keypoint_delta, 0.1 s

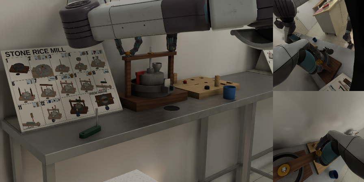R 159 183 1545, 1 100 1, 17 -1 99, 23, tips 21 36 153, 34 78 154, 9 80 155. L -38 178 1389, 0 100 0, -98 0 -19, 22, tips 21 -36 153, 34 -79 154, 9 -78 155. Base. Camera 419, 0 25 97, 100 0 0

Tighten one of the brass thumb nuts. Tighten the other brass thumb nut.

R502499500517500496483500504t500499500i500501500m500500500 L500500497502500485497500520t500501500i500499500m500500499 B500500500
